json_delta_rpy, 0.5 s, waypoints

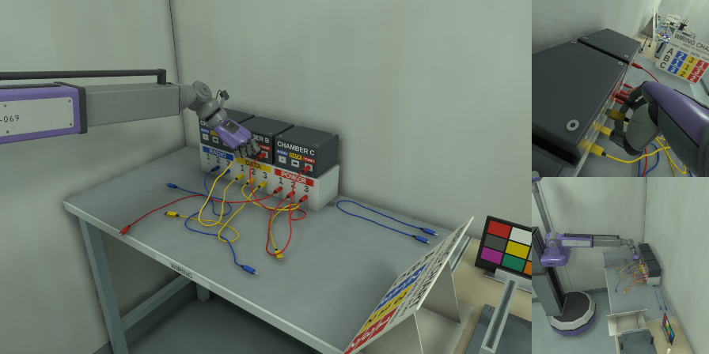R 859 28 890, 34 10 -94, 15 -99 -5, 0, tips 18 34 105, 19 60 104, 7 32 71, -8 29 64, -17 31 57. Base. Camera 71 -849 1423, 62 63 -46, 70 -71 -2

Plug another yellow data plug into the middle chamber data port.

{"arm": {"position": {"x": -5.2, "y": -0.3, "z": -0.3}, "rotation": {"roll": 0.0, "pitch": 0.0, "yaw": 0.1}, "grip": 0.01, "thumb": {"thumb_x": 2.0, "thumb_y": 9.0, "thumb_z": -5.1}, "index": {"index_x": 2.0, "index_y": -10.0, "index_z": -6.0}, "middle": {"middle_x": 0.0, "middle_y": 0.0, "middle_z": -0.1}, "ring": {"ring_x": 0.0, "ring_y": 0.3, "ring_z": -1.1}, "little": {"little_x": 0.6, "little_y": -0.2, "little_z": 1.1}}, "base": {"forward": 0.1, "left": 0.0, "turn_left": 0.0}}
